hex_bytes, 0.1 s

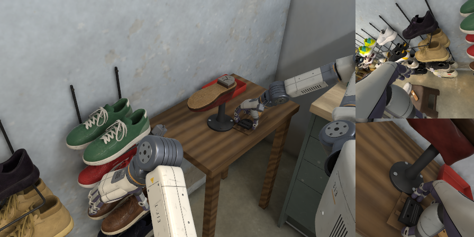R 285 888 1089, -3 100 0, -76 -2 65, 64, tips 15 8 125, 24 86 125, 6 86 126, -10 41 65, -21 40 59. L -141 649 489, 0 100 0, 99 0 -12, 96, tips 15 12 123, 21 -106 124, 4 -106 125, -13 -107 122, -28 -104 102. Base. Camera 917, -1 62 78, 100 1 0

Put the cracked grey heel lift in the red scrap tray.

7C57F277A7FF80181D50B800800800800800800800800800800800800800800800800800800800800800000800800800800800800800800800800800800800800800800800800
